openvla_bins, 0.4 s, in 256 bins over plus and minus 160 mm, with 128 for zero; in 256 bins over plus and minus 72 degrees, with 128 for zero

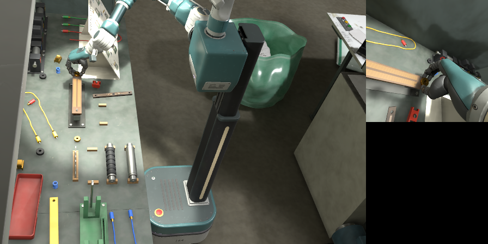R -464 -216 1897, -18 67 72, -98 -20 -6, 18, tips 15 30 124, 24 64 125, 6 63 124, -9 40 62, -21 39 56. Base. Camera 1389, 18 -68 -72

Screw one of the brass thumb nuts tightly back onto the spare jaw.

127 128 127 114 181 184 7 128 128 128 128 128 128 128 128 128 127 128 127 128 128 127 128 128 128
